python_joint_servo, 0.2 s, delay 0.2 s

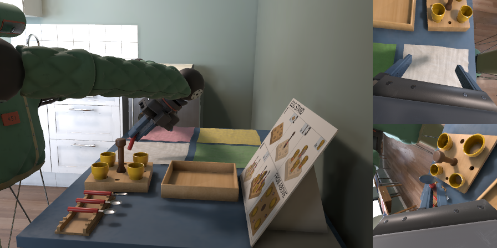R joints 110 36 -106 102 -39 110 -65, 630 -133 167, -70 -12 -70, 50 62 -60, 11. L joints 106 66 -100 128 117 -60 -36, 592 182 118, -2 -57 -82, -100 4 0, 109. Torso joints 460. Base. Camera 976 -1058 419, -20 95 -22, 98 21 2
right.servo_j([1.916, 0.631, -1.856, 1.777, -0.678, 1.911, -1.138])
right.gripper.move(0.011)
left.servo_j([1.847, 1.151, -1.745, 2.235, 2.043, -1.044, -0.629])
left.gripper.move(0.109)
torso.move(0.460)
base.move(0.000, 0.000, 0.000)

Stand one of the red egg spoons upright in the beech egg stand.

right.servo_j([1.908, 0.571, -1.835, 1.751, -0.659, 1.894, -1.380])
right.gripper.move(0.007)
left.servo_j([1.847, 1.151, -1.745, 2.236, 2.042, -1.043, -0.629])
torso.move(0.461)
